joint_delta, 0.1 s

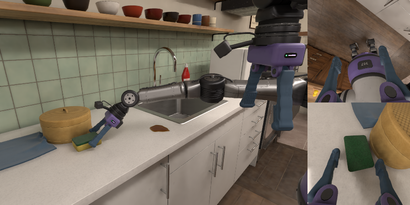R joints 90 24 -106 29 122 -36 -24, 825 -326 29, 71 23 -67, 31 -95 0, 95. L joints 124 11 -87 90 -56 98 -97, 377 -8 247, 0 0 -100, 0 -100 0, 100. Torso joints 187. Camera 579 317 367, 1 -96 -30, -100 0 -1

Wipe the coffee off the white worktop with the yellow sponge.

R500500499501500500501500
